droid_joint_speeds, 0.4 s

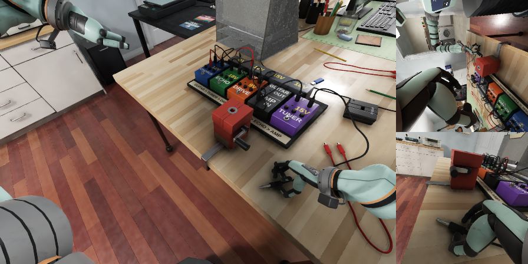R joints 105 53 -117 115 4 -10 138, 440 -11 4, -33 45 -83, 81 59 0, 14, tips 14 21 90, 14 58 92, 5 37 62. L joints 135 114 -115 89 -47 84 24, 498 426 300, 73 -23 -64, 30 96 -1, 20, tips 13 -17 91, 14 -62 92, 5 -37 62. Torso joints 163. Base. Head 28 38. Camera 189 42 482, 53 36 -76, 45 -89 -11

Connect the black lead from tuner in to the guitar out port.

[-0.04, -0.02, 0.02, -0.02, -0.01, -0.01, -0.01, 0.83, 0.000, 0.000, 0.000, 0.000, 0.000, 0.000, 0.000, 0.000, 0.000, 0.00, 0.00, 0.00, 0.00, 0.00, 0.00, 0.00, 0.76, 0.000, 0.000, 0.000, 0.000, 0.000, 0.000, 0.000, 0.000, 0.000, 0.000, 0.000, 0.000, 0.000, 0.00, 0.00]
